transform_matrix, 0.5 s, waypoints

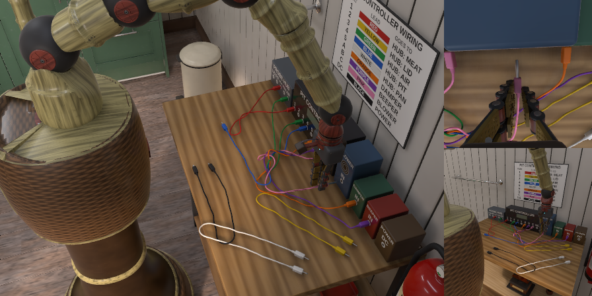R 663 -201 63, -1 0 -100, 0 -100 0, 12. Base. Camera 160 -952 1088, 19 68 -71, 96 -29 -3
matrix: 1.000 0.001 -0.011 0.663 0.001 -1.000 -0.002 -0.201 -0.011 0.002 -1.000 0.063; gripper: 0.012
base: 0.000 0.000 0.000

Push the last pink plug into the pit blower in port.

matrix: 1.000 0.003 -0.002 0.671 0.003 -1.000 -0.004 -0.201 -0.002 0.004 -1.000 0.058; gripper: 0.000
